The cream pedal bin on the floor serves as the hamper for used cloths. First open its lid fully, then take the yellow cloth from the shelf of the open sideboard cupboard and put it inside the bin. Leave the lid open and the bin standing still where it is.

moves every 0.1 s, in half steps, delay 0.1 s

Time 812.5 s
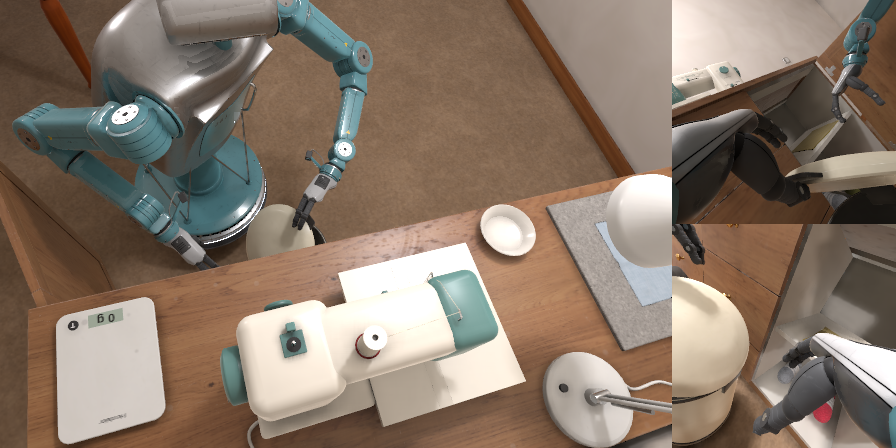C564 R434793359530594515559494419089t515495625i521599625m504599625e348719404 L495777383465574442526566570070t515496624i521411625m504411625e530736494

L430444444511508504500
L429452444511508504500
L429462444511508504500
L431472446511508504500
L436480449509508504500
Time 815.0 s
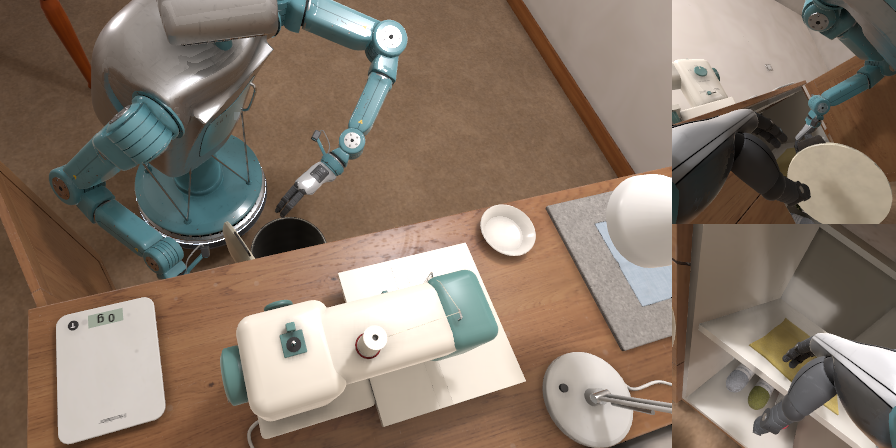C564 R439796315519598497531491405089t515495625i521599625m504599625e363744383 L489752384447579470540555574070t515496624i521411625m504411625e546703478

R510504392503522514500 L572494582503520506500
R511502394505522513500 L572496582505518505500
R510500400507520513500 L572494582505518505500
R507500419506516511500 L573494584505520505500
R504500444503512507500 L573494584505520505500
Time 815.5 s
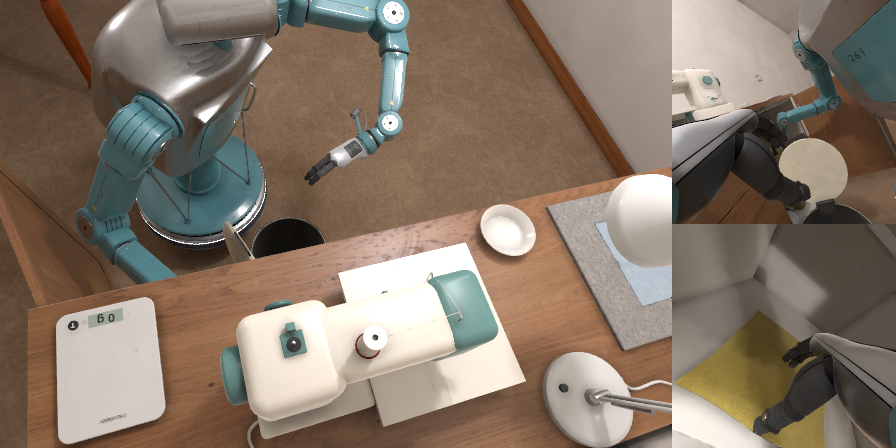C564 R441796287507600499513498401089t515495625i521599625m504599625e379752360 L508750406439577481549555568070t515496624i521411625m504411625e547699494

R501500471501506504500 L570494582505520505500
R500500490500502502500e502496487 L570494582505520505500
L570496581505518503500
L565496577505518503500
L552496561505516503500
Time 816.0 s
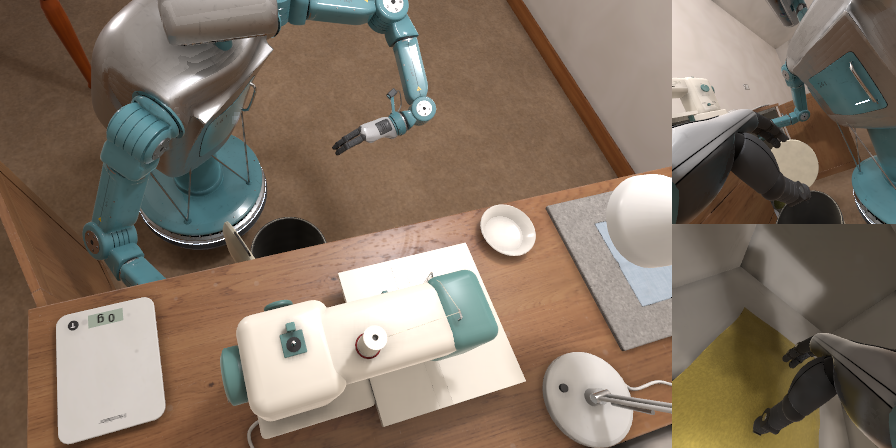C564 R441796279503600501507501400089t515495625i521599625m504599625e384752353 L526748429434575494557555561070t515496624i521411625m504411625e546698501

L539498544504510501500
L521500523504506501500
hold
L500500500
hold
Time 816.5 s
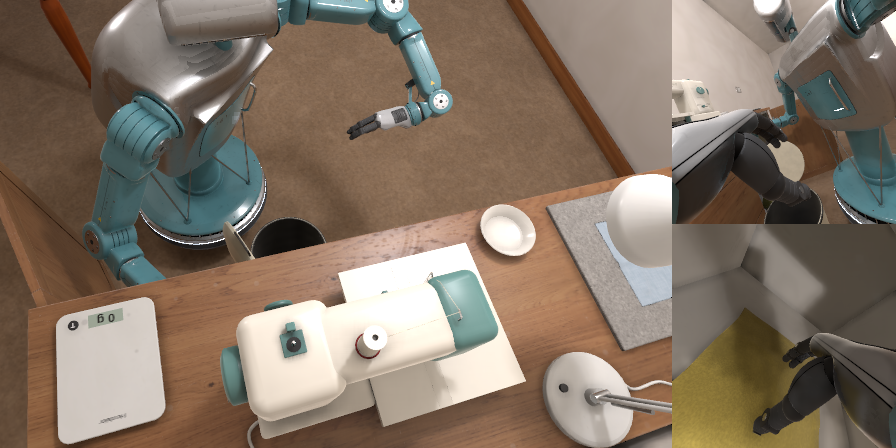C564 R441796279503600501507500400089t515495625i521599625m504599625e384752353 L535747439432574501561555558070t515496624i521411625m504411625e546698501

R500502500
R500520500
R500538500500500498500
R502542500
R502534500
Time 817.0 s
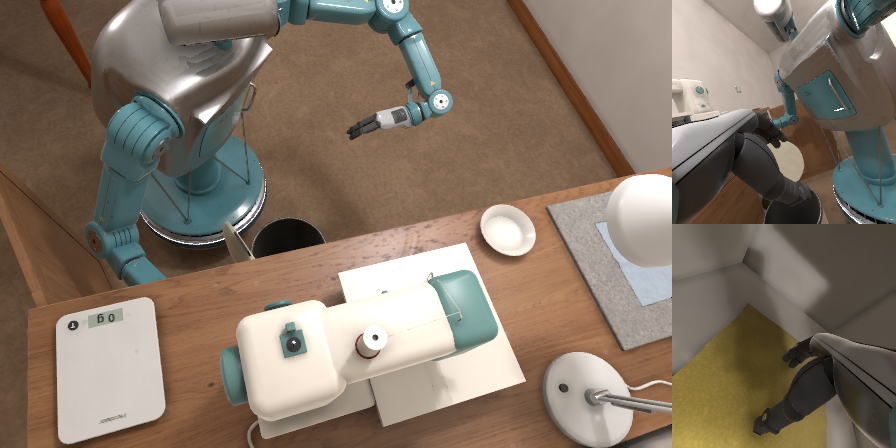C564 R441802279503600501507500400089t515495625i521599625m504599625e385752354 L535747439433574501561555558070t515496624i521411625m504411625e546698501

R500520500
hold
hold
Rt500503500i500496500m500497500
Rt500508500i500491500m500495500
Rt500511500i500494500m500494500
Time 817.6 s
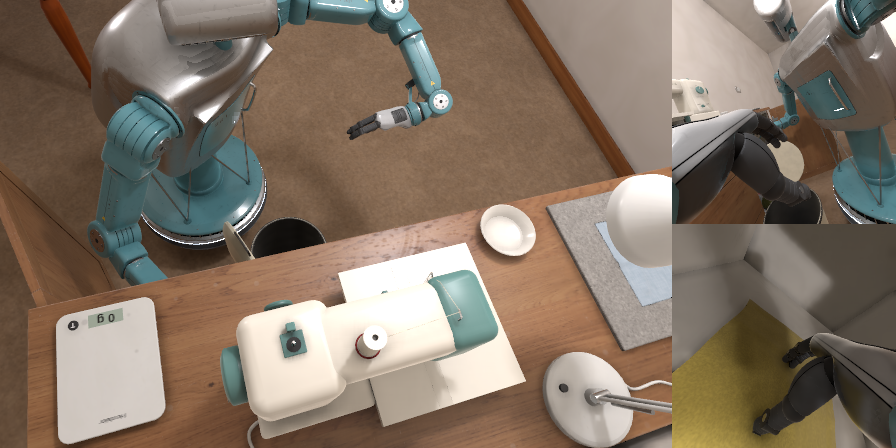C564 R442804279504600500507499400087t515495624i521597625m504598625e386753355 L535747439433574501561555558070t515496624i521411625m504411625e546698500

Rt500505500i500494500m500494500
Rt500505500i500495500m500494501
Rm500494501
Rt500509501i500495501m500497501
Rt500517500i500490500m500495500
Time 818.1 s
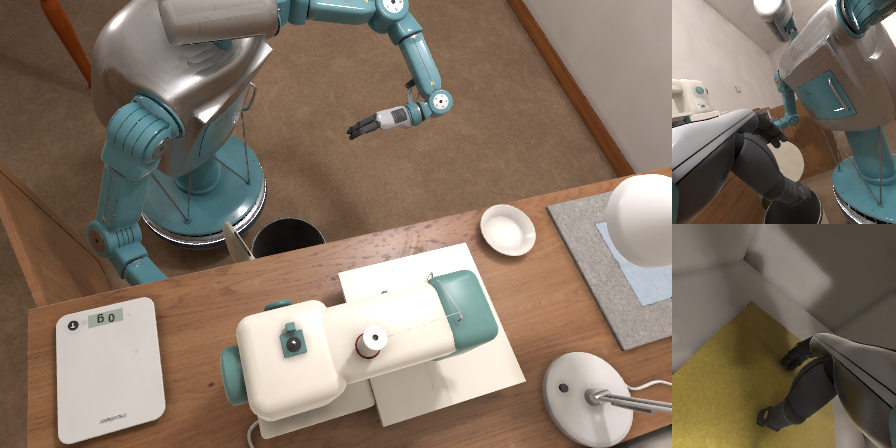C564 R442804279504600500507499400072t515503624i521589625m504591625e386753355 L535747439433574501561555558070t515496624i521411625m504411625e546698500

Rt501521499i500487500m500493500
Rt501519498i500488499m500492499
Rt501517497i500487498m500490499
Rt501514497i500487498m500489499
Rt501511498i500488499m500490500
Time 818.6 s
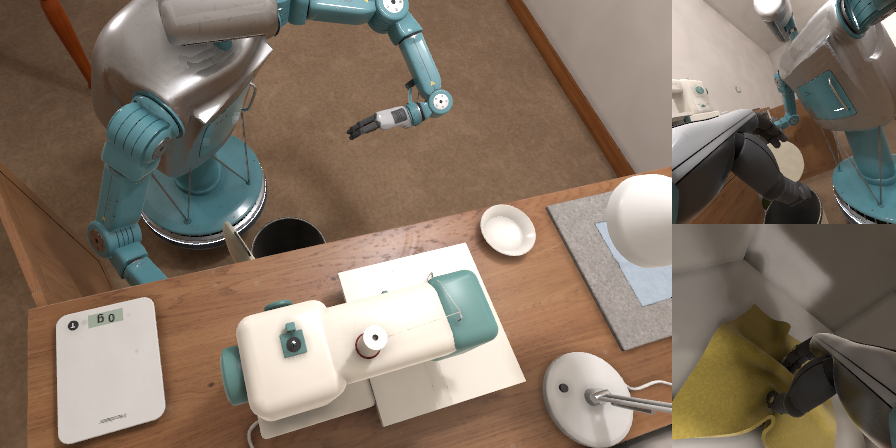C564 R442805279504600500507500400033t516528623i521572624m504580624e386753355 L535747439433574501561555558070t515496624i521411625m504411625e546698500

Rt500509498i500491499m500492500
Rt500507498i500492499m500493500
Rt500507499i500493499m500493500
Rt500506499i500494499m500494500
Rt501506499i499494499m500495500
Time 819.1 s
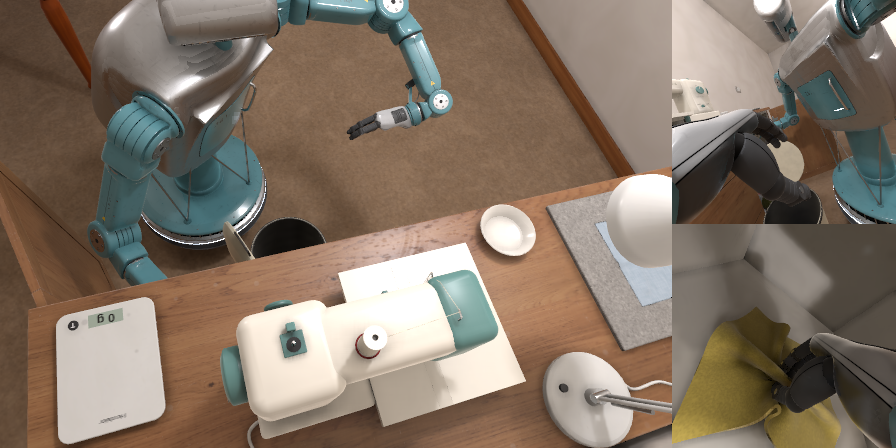C564 R442805279504600500507500400010t516539621i521561623m504567623e386753355 L535747439433574501561555558070t515496624i521411625m504411625e546698501

Rt501507498i499493498m500495500
R499492504t501508498i499492498
R498472511i500492498m500496500
R496456511t501509497i500491497
R496452511t501510497i500490497m500496499
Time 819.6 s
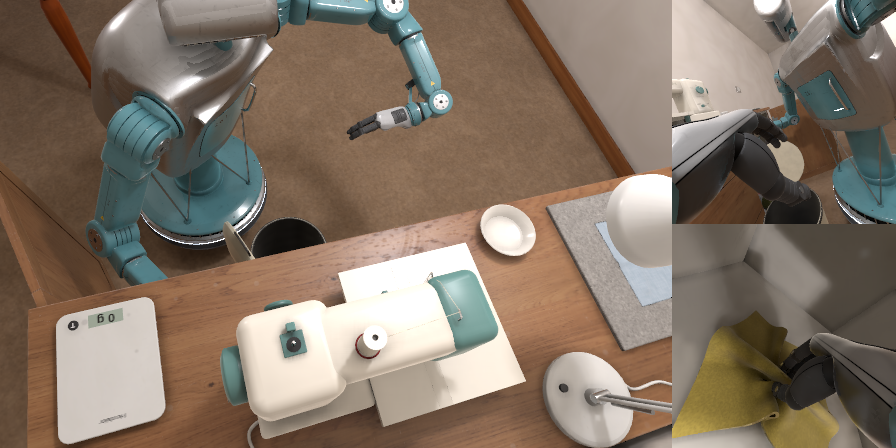C564 R441801281504600500507500400005t516540621i521560624m504562624e385753355 L535747439433574501561555558070t515496624i521411625m504411625e546698501

R498464509
R499482504i500490497
Rt501511496i499489497m500496499
hold
R502500500t501512496i499489496m500496499
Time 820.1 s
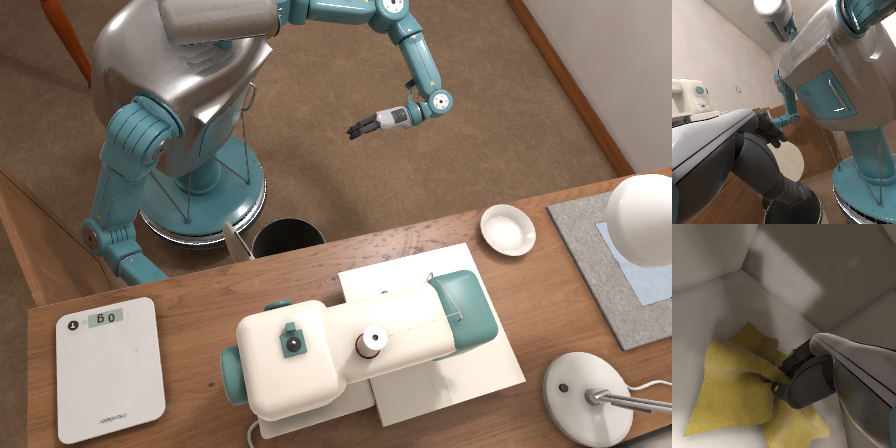C564 R441795282503600500507500400004t516540622i521559625m504560624e383752355 L535747439433574501561555558070t515496624i521411625m504411625e546698501

Ri500489496m500496499
Rt501513495i500488496
Rm500495498
hold
Rt501514495
R496500511500500498500i499488495
R488498533503500493500
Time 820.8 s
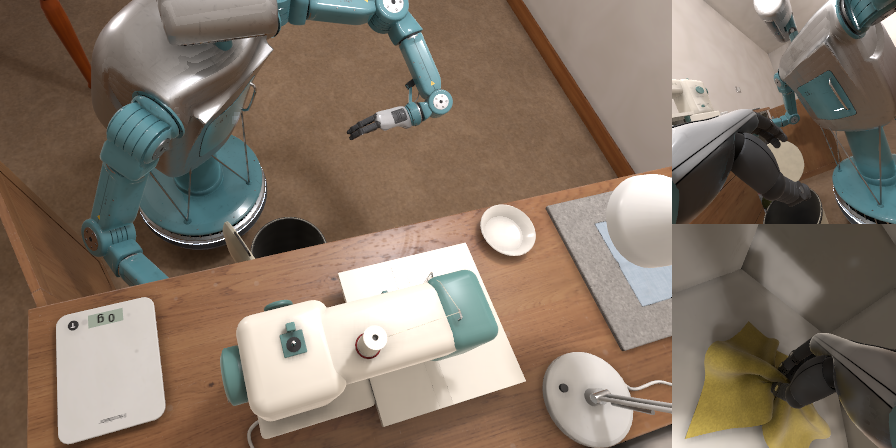C564 R441795282504600500507500400004t516540623i521558625m504560624e383752355 L535747439433574501561555558070t515496624i521411625m504411625e546698501

R478498557506502489500i499487495m500495498
R470498579509502484500
R466498590510502480500
R465498594510502480500e444478590
R465498596510502480500e446470593
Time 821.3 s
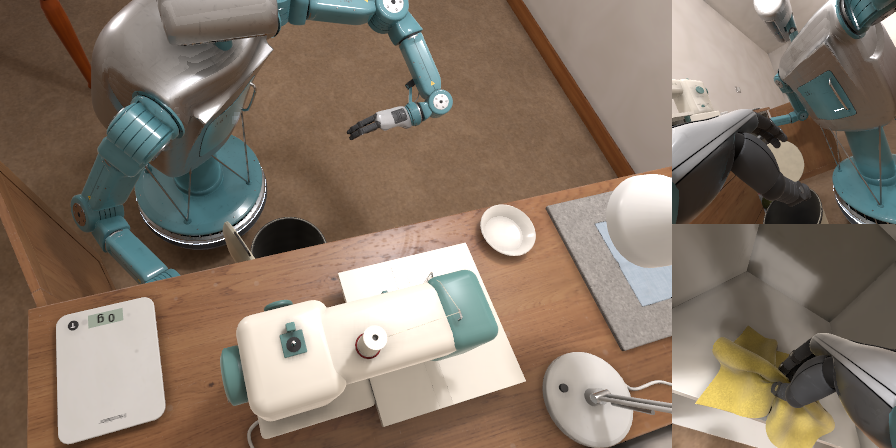C564 R435794300517598507506506400003t516540623i521558625m504559624e373751370 L535747439432574501561555558070t515496624i521411625m504411625e546698500

R463498596510502480500e447460595
R465498596510502480500e436440581
R465498594508500480500e424414561
R469498585509500482500e428406538 L500500500
R476498568507500484500e448420524
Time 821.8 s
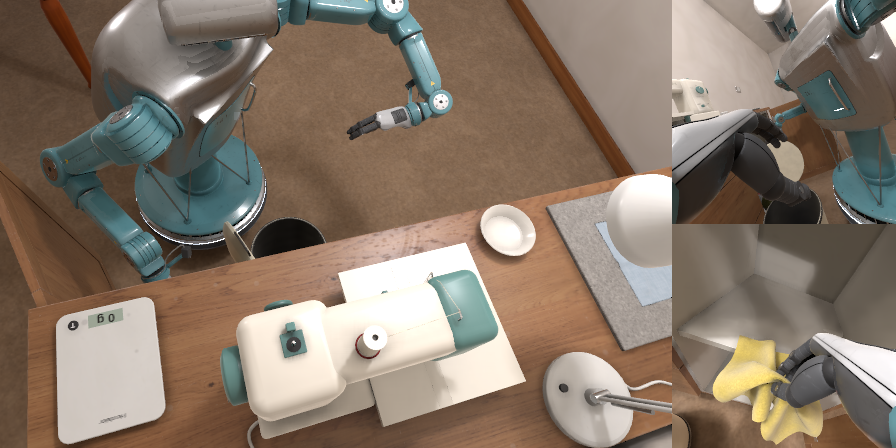C564 R426793326534593514507512401003t516540623i521558625m504559624e357737392 L535747439432574501561555558070t515496624i521411625m504411625e546698500

R484500544506500489500e468446514
R492500520t501515494e487476507
Re496494501
hold
R500500500
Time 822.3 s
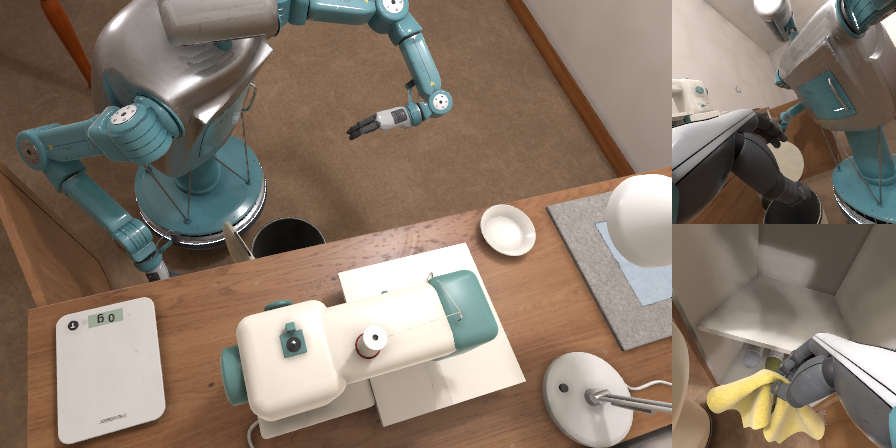C564 R423793334540590517507515401003t516540623i521558625m504559624e349725396 L535747439432574501561555558070t515496624i521411625m504411625e546698500

hold
hold
hold
hold
R500492500e501498504 L500490500500500498500e494500503
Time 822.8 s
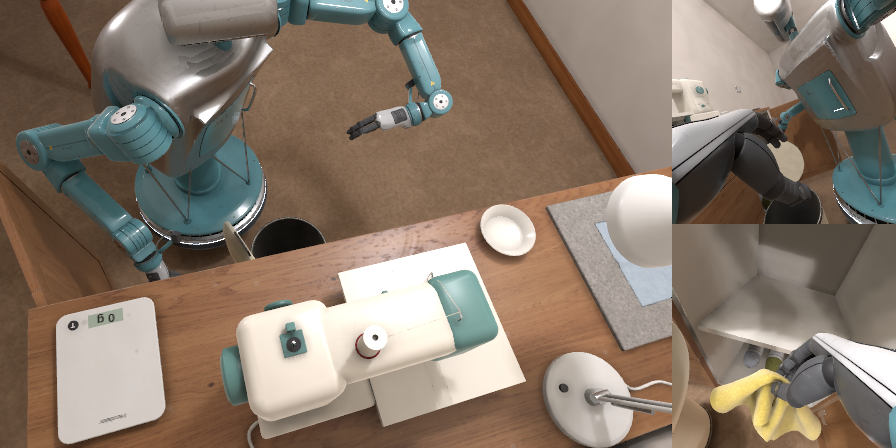C564 R423793334540590517507515401003t516540623i521558625m504559624e349725396 L535747439433574501561555558070t515496624i521411625m504411625e546698501

R502478500e502496512 L500476500e489494506
R500464500500500498500e503492516 L498460502e484484503
R500454500e501486516 L498452500e482476501
R500448500e500482512 L498448500500500498500e482472499
R502450500e500482510 L498452500e483470495
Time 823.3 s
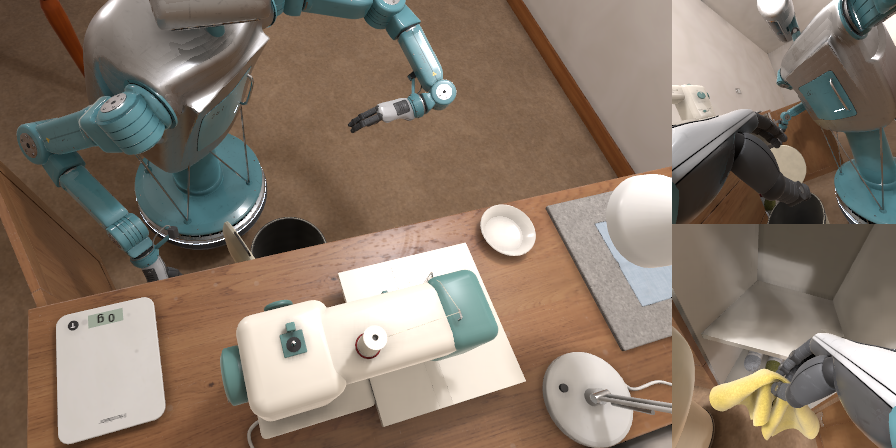C564 R423784334541590517507515401003t516540623i521558625m504559624e350723399 L535738439433575501561554557070t515496624i521411625m504411625e543695501

R500456500e501482508 L500456500e482468491
R500456500e501480508 L500456500e484468489
R500456500e501480506 L500458500e483468487
R500456500e501478506 L500458500e483466487
R498458500e501478506 L500458500e483466485
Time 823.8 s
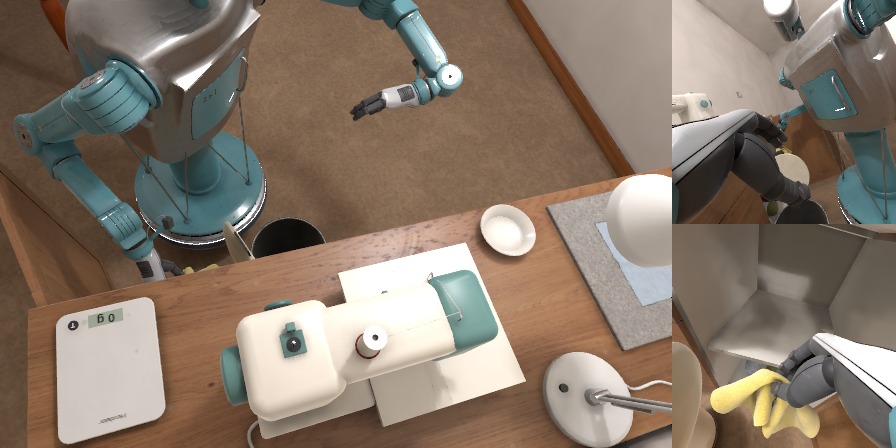C564 R424772334541590517507515401003t516540623i521558625m504559624e350718401 L535726439434575501562554557070t515496624i521411625m504411625e539686499

R500460500e503478506 L500460500e483468483
R500460500e505480507 L500460500500500502500e482468479
R500462500e508480509 L500464500e481470477
R498470500500500502500e510480508 L500474500e478474471
R500484500e510490508 L502488498e486488478
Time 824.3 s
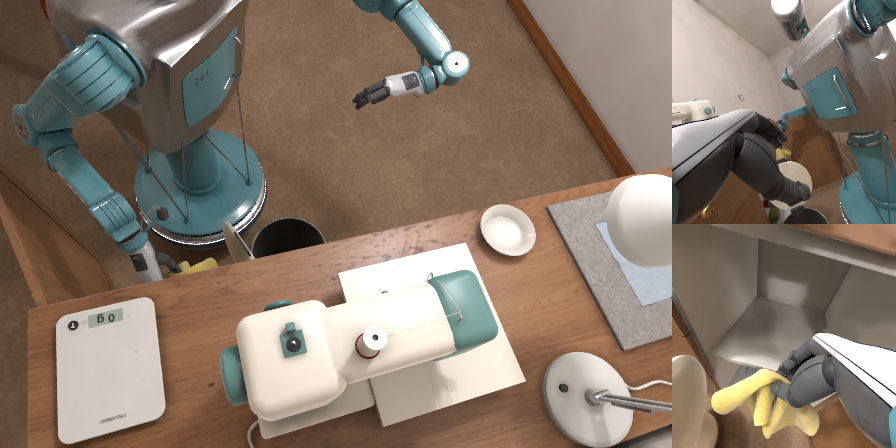C564 R423761334541590517507515401003t516540623i521558625m504559624e351712403 L535715439433574501561555557070t515496624i521411625m504411625e534677495

R500498500 Le494500489
hold
hold
L498498500500500500500
R500498500 L500500500
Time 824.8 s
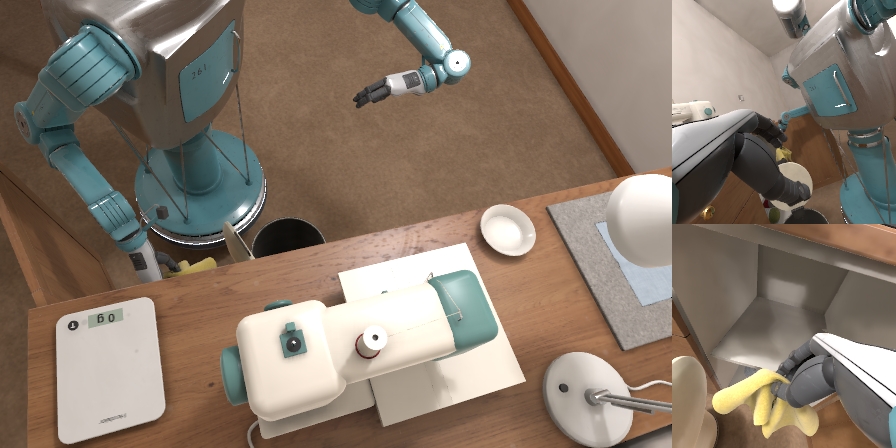C564 R423761334540590517507515401003t516540623i521558625m504559624e352711404 L535715439433574501561554558070t515496624i521411625m504411625e532676492

hold
hold
hold
hold
hold
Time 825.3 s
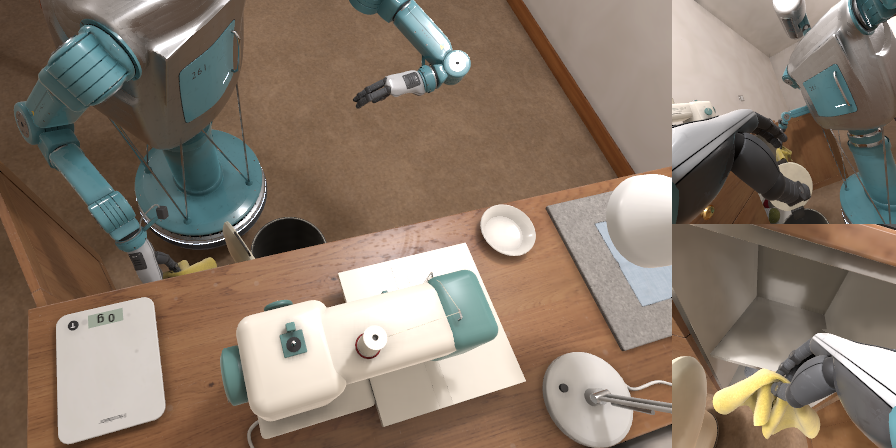C564 R423760334540590517507515401003t516540623i521558625m504559624e352711404 L535715439433574501561554558070t515496624i521411625m504411625e532676492

hold
hold
hold
hold
hold
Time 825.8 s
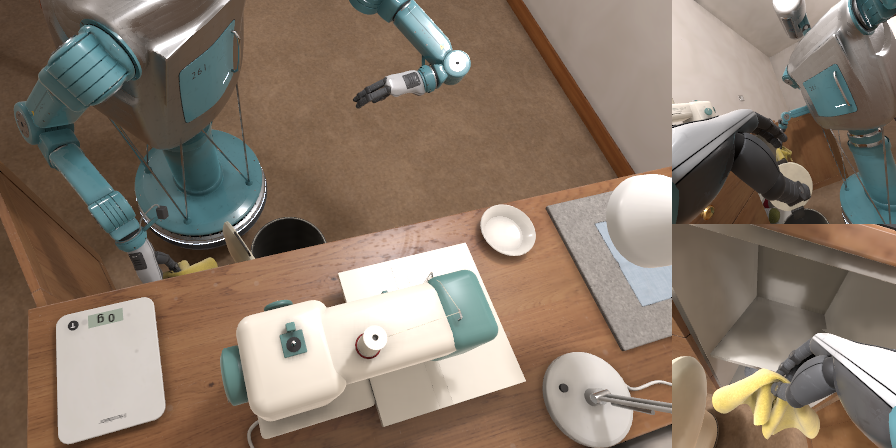C564 R423760334540590517507515401003t516540623i521558625m504559624e352711404 L535715439433574501561554558070t515496624i521411625m504411625e532676492

hold
hold
hold
hold
hold
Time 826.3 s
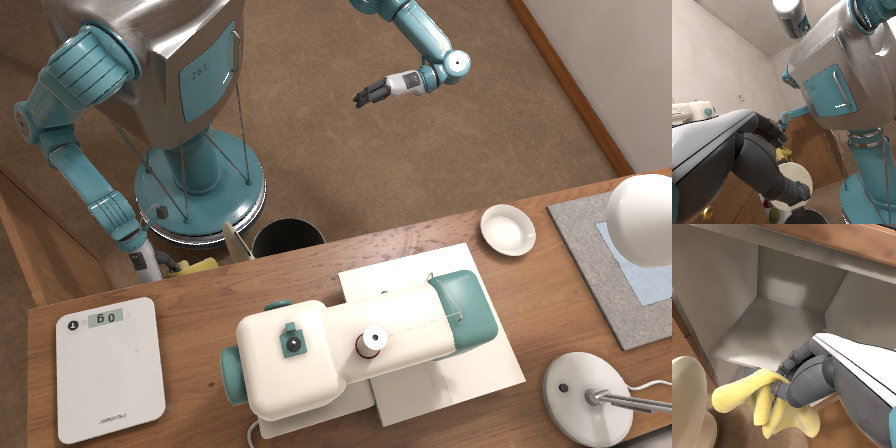C564 R423760334540590517507515401003t516540623i521558625m504559624e352711404 L535715439433574501561554558070t515496624i521411625m504411625e532676492

hold
hold
hold
hold
hold
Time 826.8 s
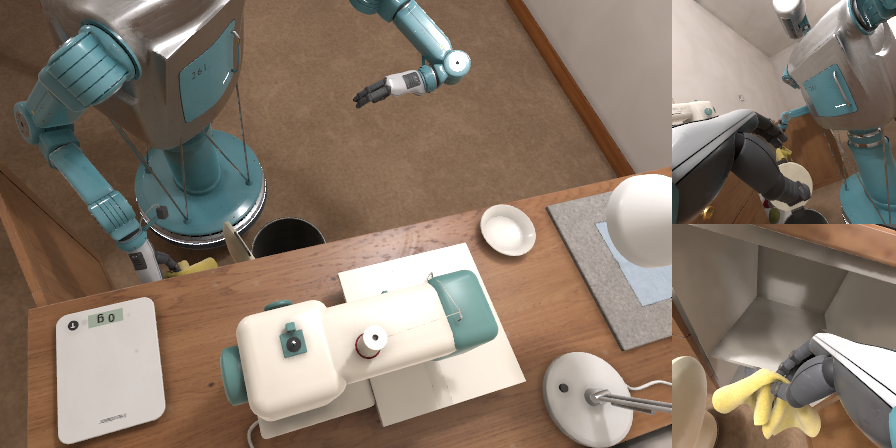C564 R423760334540590517507515401003t516540623i521558625m504559624e352711404 L535715439433574501561554558070t515496624i521411625m504411625e532676492

hold
R490504520504496499500e471476497
R478508545507492497500e441444491
R466514569513488495500e422416486
R459518585517484495500e430410495
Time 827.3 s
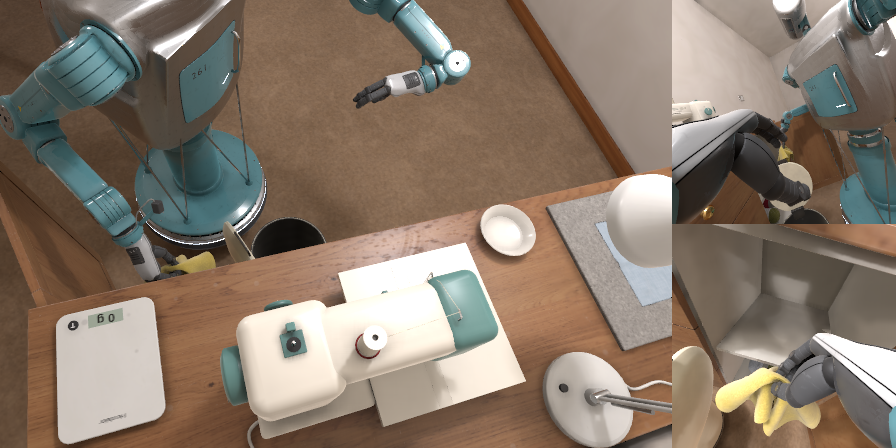C564 R420762340541589522511519402003t516540623i521558625m504559624e346706403 L535715439433574501561554558070t515496624i521411625m504411625e532676492

R454520594519482494500e444414506
R455520596519482494500e452416503
R460520599519480494500
R466520600519478494500 L500498500
R480516601520476496500
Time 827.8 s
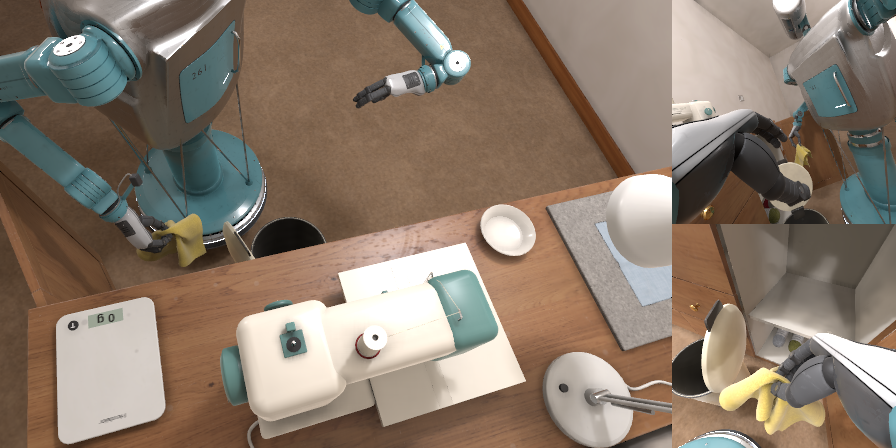C564 R409767367539581543529534410003t516540623i521557625m504558624e332684403 L535715439433574501561554558070t515496624i521411625m504411625e532676492

R497514604520474498500
R523508601518470499500
R546502593516470501500
R573496576513470502500
R591492560509472502500e537584493
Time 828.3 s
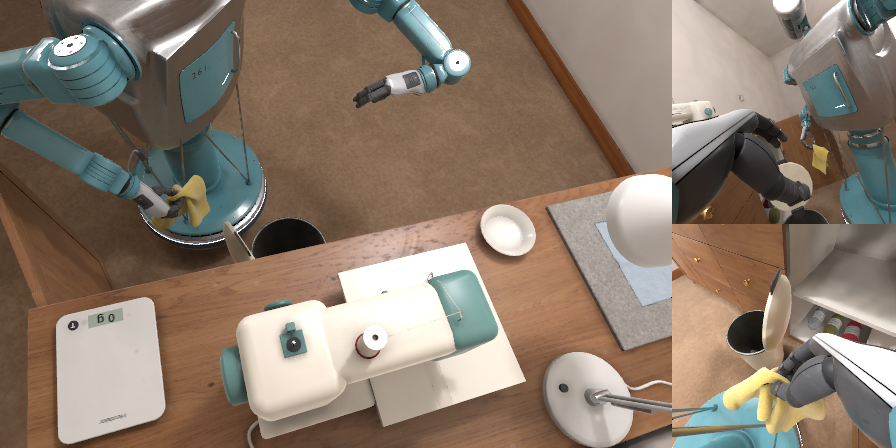C564 R414769394526573563549546426003t516540623i521557625m504557623e330681399 L535715439433574501561554558070t515496624i521411625m504411625e532676492

R602488544505476503500
R608486533503478506500
R612490524499480506500
R614496513493484505500
R612506501487488507500e611594473
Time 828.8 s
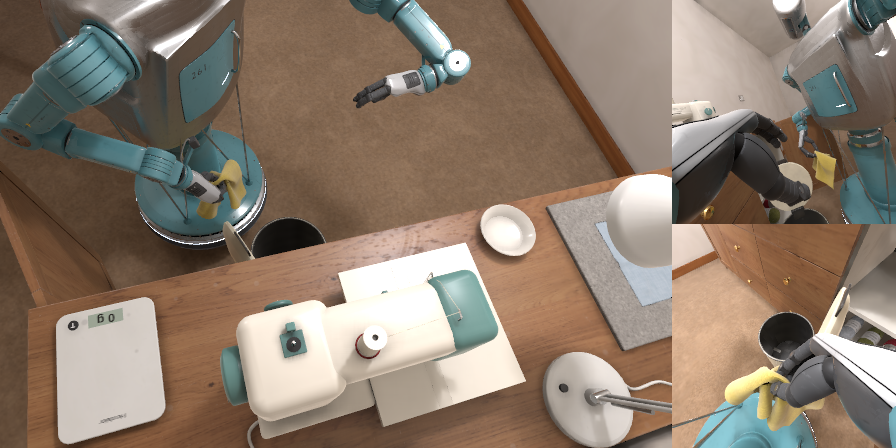C564 R441766404510572569561550439002t516540623i521557625m504557623e347707399 L535715439433574501561554558070t515496624i521411625m504411625e532676492

R610514490481490508500e612580448
R603524475475494507500e610564445
R597532464471500506500e604546446
R587538453466502504500e594532456
R577542445464502503500e584520458
